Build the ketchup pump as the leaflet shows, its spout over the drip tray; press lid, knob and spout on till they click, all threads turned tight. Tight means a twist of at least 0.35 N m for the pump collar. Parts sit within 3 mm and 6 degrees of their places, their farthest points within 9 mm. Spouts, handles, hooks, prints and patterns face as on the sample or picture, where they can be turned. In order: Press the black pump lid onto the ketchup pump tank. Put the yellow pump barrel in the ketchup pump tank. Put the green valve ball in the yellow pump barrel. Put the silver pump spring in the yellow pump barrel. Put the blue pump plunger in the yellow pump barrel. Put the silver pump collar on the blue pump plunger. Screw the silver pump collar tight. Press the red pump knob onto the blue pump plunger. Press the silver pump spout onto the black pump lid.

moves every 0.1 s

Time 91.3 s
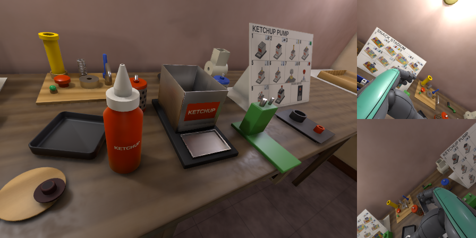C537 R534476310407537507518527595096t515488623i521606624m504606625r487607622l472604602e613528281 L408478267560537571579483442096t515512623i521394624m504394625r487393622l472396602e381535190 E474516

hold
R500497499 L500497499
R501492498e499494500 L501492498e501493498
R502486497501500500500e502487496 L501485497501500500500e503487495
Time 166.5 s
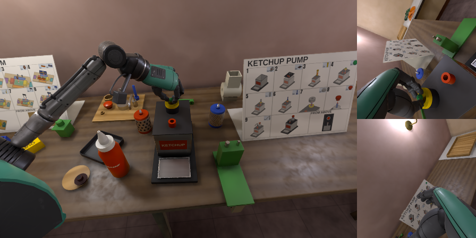C545 R597484292441537572581526553096t515488623i521606624m504606625r487607622l472604602e624534205 L491582356509592539400508504008t514465624i524443626m507443625r490457556l478458551e403572293 E522539

Lt502493498i499504498m500502499
Lt501498500i500501500m500501500
Lt500501500i500499500m500499500
Lt500501500i500499500m500499500
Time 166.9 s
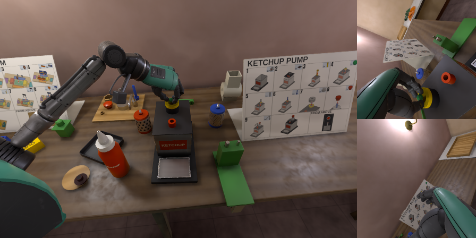C545 R597484292441537572581526553096t515488623i521606624m504606625r487607622l472604602e624534204 L491582356509592539400508504010t514467625i524442626m507442625r490457556l478458551e403572293 E522539

Lt500501500i500498500m500498500
L500500501t500502500i500497500m500497500
Lt500505500i500492500m500494500r500501501l500501501
Lt500510499i499486499m500489500r500500503l500501504
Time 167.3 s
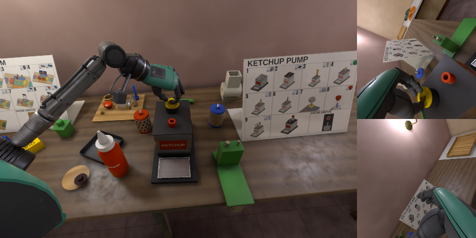C545 R597484292441537572581526553096t515488623i521606624m504606625r487607622l472604602e624534204 L491582356508592539400508504018t514470625i524437626m507437625r490458557l478459552e403572293 E522539

Li500484498m500490500r500501504l500501503
Lt501506500i499491499r500503504l501501506
Li500499500r500502506
Li500503501l501501504
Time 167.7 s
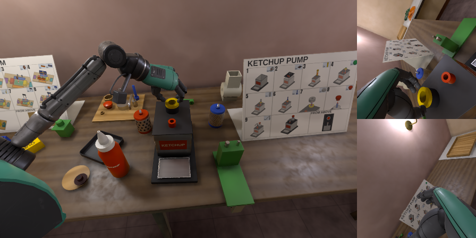C545 R597484292441537572581526553096t515488623i521606624m504606625r487607622l472604602e624534204 L491582356508592539400508504035t515478625i523426625m507429625r490460563l479460558e403572293 E522539

L499495498t500506500i500497501m500494500l500500502
L499488495500499500500t500509500i500493500m500491500r500500502
L491485501500496501500l500500501
L479485514499492501500
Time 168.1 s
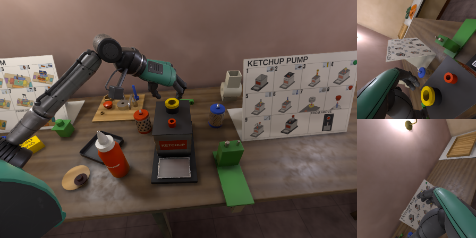C545 R597484292441537572581526553096t515488623i521606624m504606625r487607622l472604602e624534204 L488578356506592539400507500050t515486625i524420625m507420625r490460565l478461560e402570293 E522539

L469492525499489500500
L463501532499489500500
L461509535499489501500
L462513536499490501500
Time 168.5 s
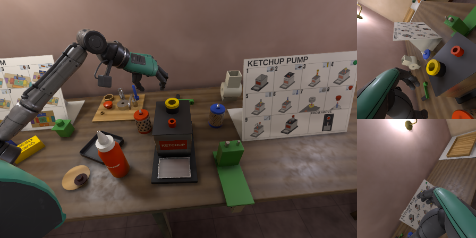C545 R597484292441537572581526553096t515488623i521606624m504606625r487607622l472604602e624534204 L473579370500593538402506483052t515487625i524420625m507420625r490460566l478461560e399567292 E522539

L462515536499490501500
L462516535499491501500
L463516535500491501500
L463516535500491501500
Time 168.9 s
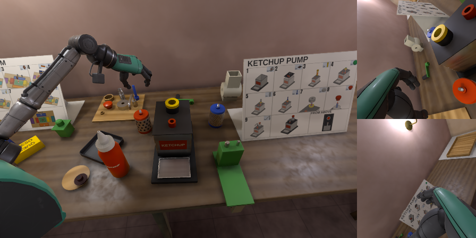C545 R597484292441537572581526553096t515488623i521606624m504606625r487607622l472604602e624534204 L456586385494593536405505470052t515487625i524420625m507420625r490460566l478461560e399567293 E522539

L463517535500491501500
L463517535500491501500
L464518536500491500500
L464519535500490500500
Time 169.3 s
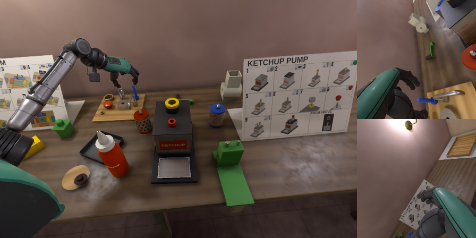C545 R597484292441537572581526553096t515488623i521606624m504606625r487607622l472604602e624534204 L440593401489594534410505458052t515487625i524420625m507420625r490460566l478461560e404567297 E522539

L466519534500491501500
L468519533500491501500
L475517526500493501500
L485513517500495501500
